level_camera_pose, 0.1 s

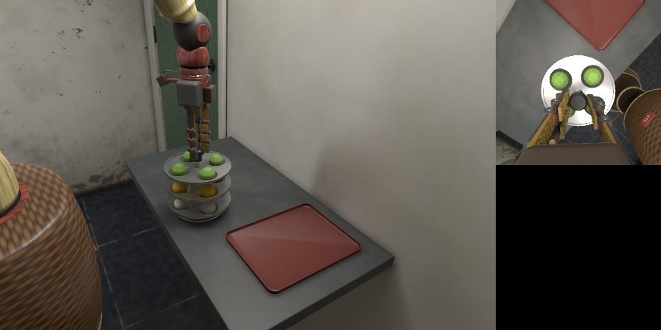R -115 370 746, 0 100 0, -27 0 -96, 33. Base. Camera 1323, 2 49 87, 100 -4 0
R471592436500600500473500404033 B500500500

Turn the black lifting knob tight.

R471592437500600500429500429024
